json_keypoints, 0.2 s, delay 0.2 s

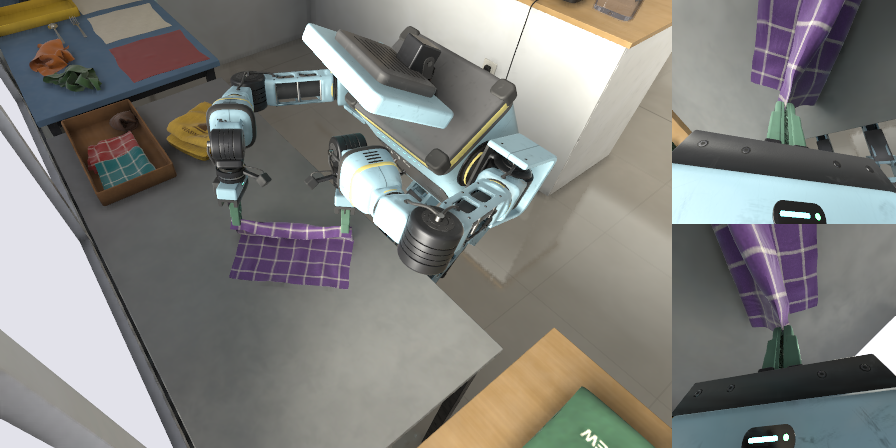R 587 -128 111, 17 18 -97, 62 74 25, 2. L 381 55 114, 17 20 -97, -63 -73 -26, 2. Base. Camera 814 615 954, -38 -53 -76, -81 59 0
{"right": {"points": [566.5, -149.8, 227.0, 580.0, -136.7, 107.9, 593.8, -120.3, 113.4]}, "left": {"points": [360.8, 30.5, 229.6, 373.8, 46.6, 110.9, 387.8, 62.7, 116.7]}, "base": [0.0, 0.0, 0.000]}

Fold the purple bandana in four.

{"right": {"points": [581.7, -132.4, 192.9, 606.7, -106.3, 77.9, 620.4, -90.1, 86.9]}, "left": {"points": [376.3, 48.8, 196.2, 400.5, 77.5, 81.6, 414.3, 93.4, 90.8]}, "base": [0.0, 0.3, 0.000]}
